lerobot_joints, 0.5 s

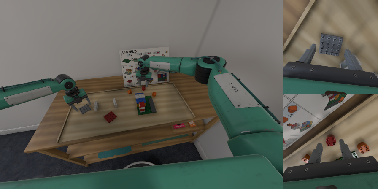R joints 92 14 -106 63 -81 77 -114, 727 -75 56, 0 0 -100, -33 -94 0, 46. L joints 92 61 -106 104 88 -76 80, 559 362 43, -1 0 -100, 61 -80 -1, 77. Torso joints 540. Base. Camera 136 -5 571, 68 -6 -73, -9 -100 0
{"right_j1.pos": 91.9, "right_j2.pos": 14.1, "right_j3.pos": -106.2, "right_j4.pos": 62.5, "right_j5.pos": -81.0, "right_j6.pos": 76.6, "right_j7.pos": -113.6, "right_grip.pos": 41, "left_j1.pos": 92.2, "left_j2.pos": 61.1, "left_j3.pos": -105.8, "left_j4.pos": 104.0, "left_j5.pos": 87.7, "left_j6.pos": -76.5, "left_j7.pos": 80.3, "left_grip.pos": 70, "t1.pos": 540.1, "forward.pos": 0.0, "left.pos": 0.0, "turn_left.pos": 0.0}

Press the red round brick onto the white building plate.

{"right_j1.pos": 89.6, "right_j2.pos": 13.5, "right_j3.pos": -106.8, "right_j4.pos": 61.7, "right_j5.pos": -82.3, "right_j6.pos": 74.6, "right_j7.pos": -113.4, "right_grip.pos": 42, "left_j1.pos": 92.2, "left_j2.pos": 61.1, "left_j3.pos": -105.8, "left_j4.pos": 104.0, "left_j5.pos": 87.7, "left_j6.pos": -76.5, "left_j7.pos": 80.3, "left_grip.pos": 70, "t1.pos": 540.2, "forward.pos": -0.1, "left.pos": 0.1, "turn_left.pos": 0.0}
